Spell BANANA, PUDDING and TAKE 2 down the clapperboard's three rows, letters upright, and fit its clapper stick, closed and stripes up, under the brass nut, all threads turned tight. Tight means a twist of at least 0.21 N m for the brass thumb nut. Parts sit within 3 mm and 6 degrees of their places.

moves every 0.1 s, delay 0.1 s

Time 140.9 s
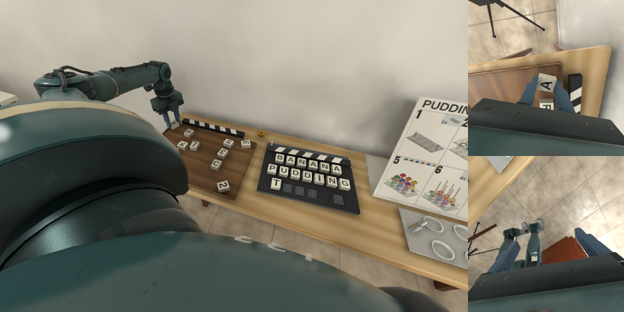C548 R606571227500600501571500430110e615539156 L440621405500600500565500576033e419551335 E545547

L523478483499517500500
L536487474499526500500
L545495467499533500500
L550499464499536499500
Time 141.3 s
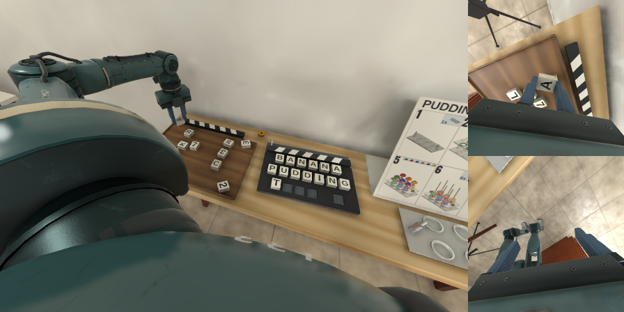C548 R606571227500600501571500430110e615539156 L452612397499600500584500553033e415544333 E545547

L551501463499537499500
L552501463499538499500
L553500463499538500500
L553500464499538500500e515520510
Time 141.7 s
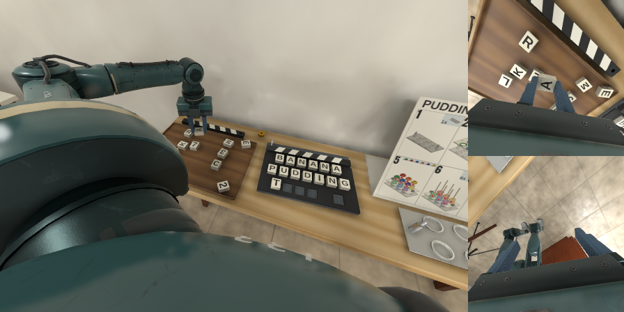C548 R606571228500600501571500430110e615539156 L474612381500600500600500500033e416545333 E545547

L551501464499538500500
L552500464499538499500
L552500463499538500500
L551500464500537500500
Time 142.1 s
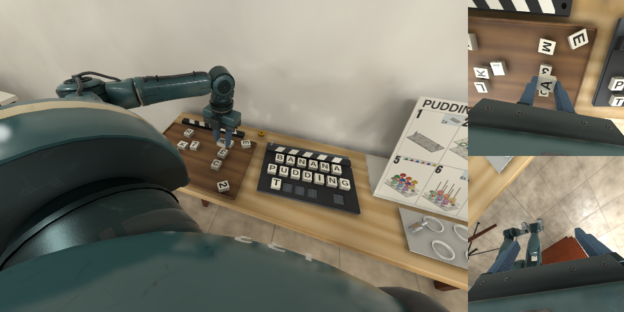C548 R606571227500600501571500430110e615539156 L497612365500600500584500446033e424555338 E545547

L551500464500537500500
L552500464499538500500
L552500465499537499500e549518509
L551501465499537499500
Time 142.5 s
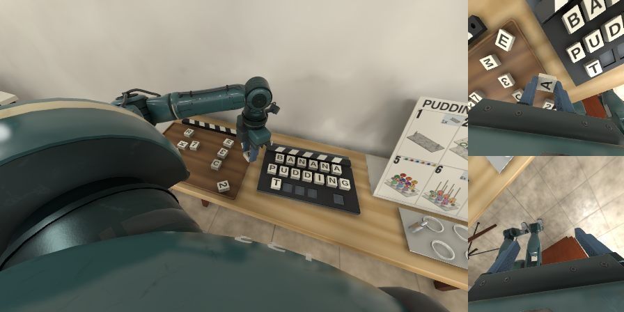C548 R606571227500600501571500430110e615539156 L519612349499600500542500409033e442567343 E545547

L550503465500537500500
L547506467500534500500
L539510473499527500500
L529513480499521500500
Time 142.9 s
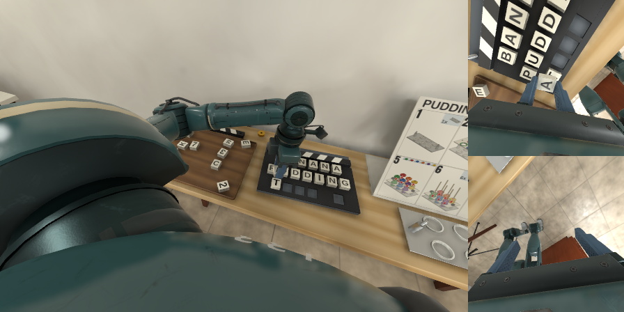C548 R606571228500600501571500430110e615539156 L540614335500600500491500400033e464573345 E545547

L517513488500513499500
L508511494500506499500
L502507498
L500503500500500500500
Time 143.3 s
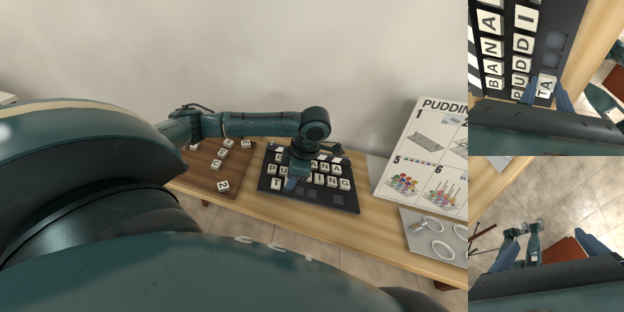C548 R606571228500600501571500430110e615539156 L547619330500600500475500403033e473575343 E545547

hold
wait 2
L499503500
L499506499
L499509499500501500500
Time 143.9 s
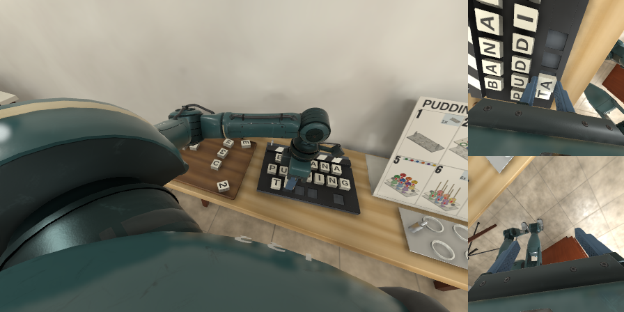C548 R606571228500600501571500430110e615539156 L546619330500600500475500403033e473576343 E545547

L500510499
L500509500
L500507500
L500504500
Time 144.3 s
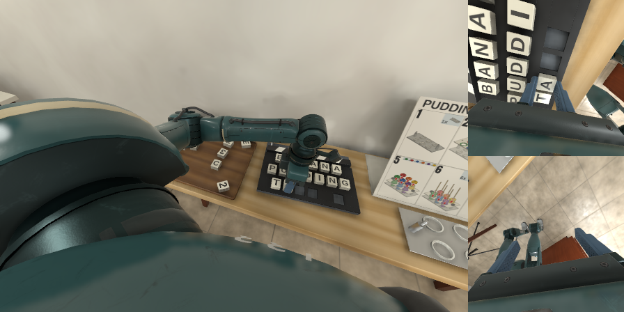C548 R606571227500600501571500430110e615539156 L546623330500600500474500403033e472577342 E545547

L500502500
hold
hold
L500500500
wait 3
L500500500500500500510
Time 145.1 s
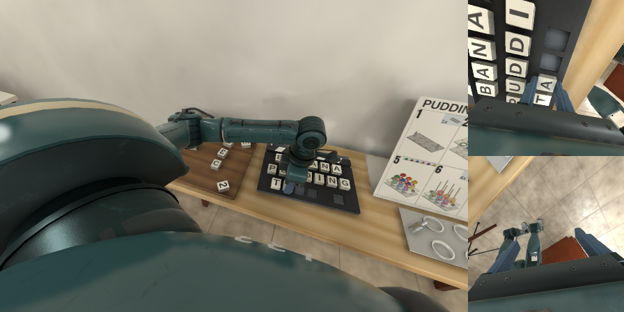C548 R606571227500600501571500430110e615539156 L546624330500600500474500403033e472578342 E545547

L500500500500500500509
hold
hold
L500497500
L500489500
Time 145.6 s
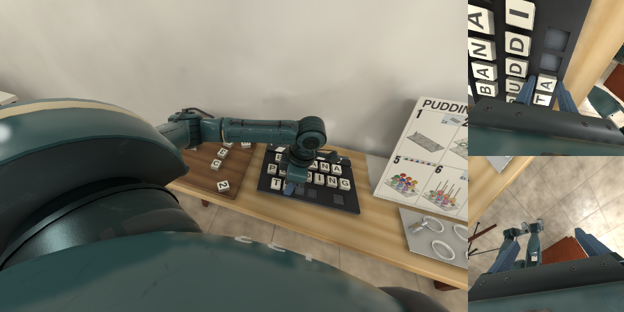C548 R606571227500600501571500430110e615539156 L546624330500600500474500403042e472578342 E545547

L499481501500499500500
L495476504500497500500
L485477508500493500497e487485508
L470483516500487500500
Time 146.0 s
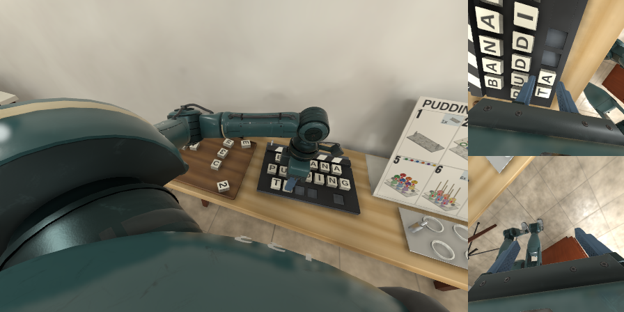C548 R606571228500600501571500430110e615539156 L545617330500600500476500403042e472575343 E545547

L456490523500481500500
L447496527500477501500
L444499529500475501500
L443500529500475500500
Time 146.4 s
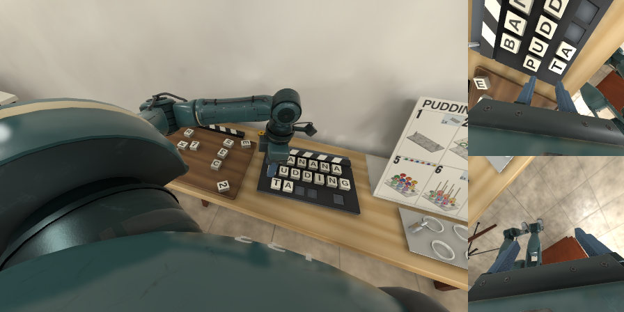C548 R606571227500600501571500430110e615539156 L528612339500600500502500400039e454569345 E545547

L443500529500475500500
L443500529500475500500
L444500529500475500500
L444500530500475500500
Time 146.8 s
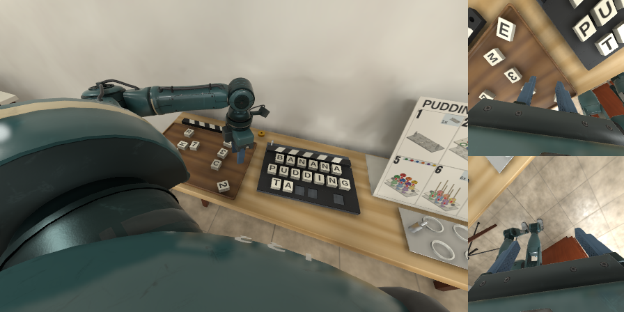C548 R606571227500600501571500430110e615539156 L504612352500600500538500408039e429558340 E545547

L443500531500474501500
L443500529500475501500
L444501529500475500500
L446503528500476500500
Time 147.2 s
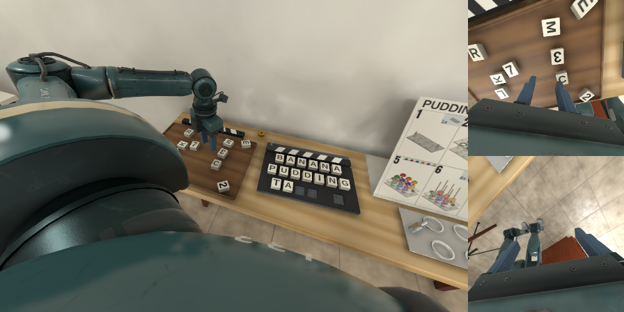C548 R606571227500600501571500430110e615539156 L479612365499600500570500428039e414541331 E545547

L452508526500478500500
L461513521500483500500
L472516515500488500500
L484514508500493501500
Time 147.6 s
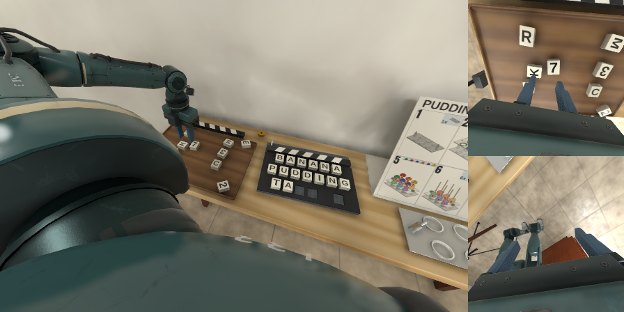C548 R606571227500600501571500430110e615539156 L458615377500600500589500454039e409532326 E545547

L493511503
L499507501
L500503500
hold
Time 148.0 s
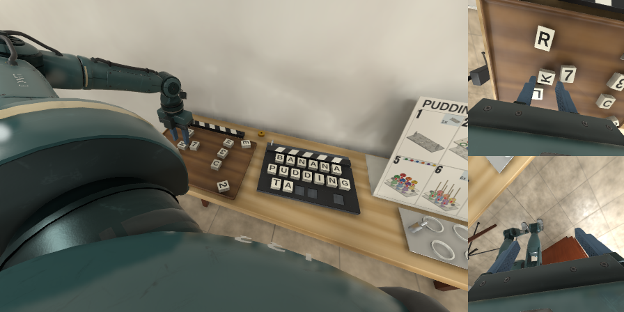C548 R606571227500600501571500430110e615539156 L454620379500600499592500460039e410533327 E545547

hold
hold
L500504500500498500500
L499508500
L499511500500498500500
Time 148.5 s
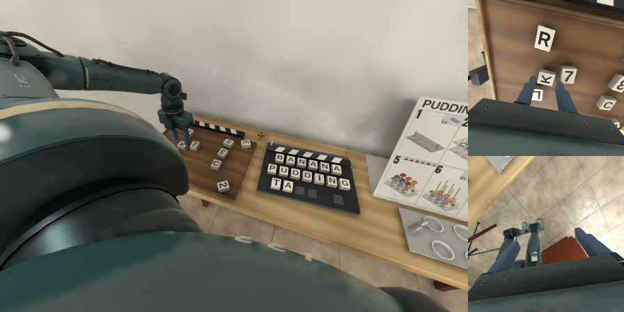C548 R606571228500600501571500430110e615539156 L454622379499600499592500461039e410533327 E545547

L499512500
L500510500
L501506500
hold
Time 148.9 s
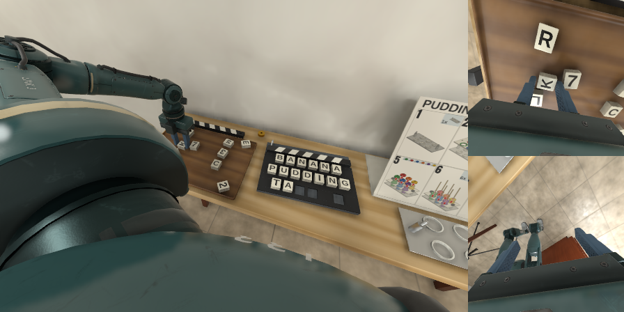C548 R606571228500600501571500430110e615539156 L454626379499600499593500462039e411535328 E545547

hold
L499499500500500500489
hold
L500500500
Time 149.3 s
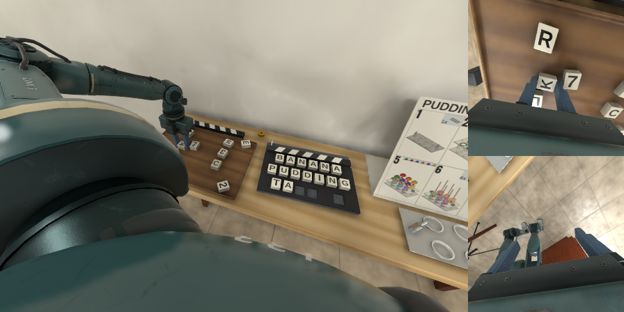C548 R606571228500600501571500430110e615539156 L453626379499600499593500462034e411535328 E545547

hold
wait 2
L500490500
L501479500500501500500
L504472498500502500500
